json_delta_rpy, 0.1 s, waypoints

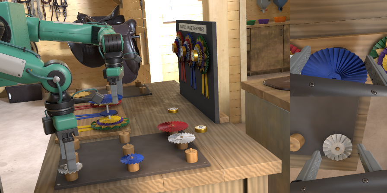R 318 -625 941, 0 0 -100, 24 -97 0, 70. L 487 -127 960, 0 0 -100, -26 -97 0, 104. Base. Camera 401 -1429 1281, 14 96 -24, 98 -17 -8

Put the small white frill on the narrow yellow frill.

{"right": {"position": {"x": -0.1, "y": 0.6, "z": 0.8}, "rotation": {"roll": -0.2, "pitch": 0.1, "yaw": -0.7}}, "left": {"position": {"x": 3.4, "y": -11.2, "z": -15.5}, "rotation": {"roll": -0.5, "pitch": -0.6, "yaw": -0.9}, "grip": 0.88}, "base": {"forward": -0.2, "left": 0.3, "turn_left": 0.0}}
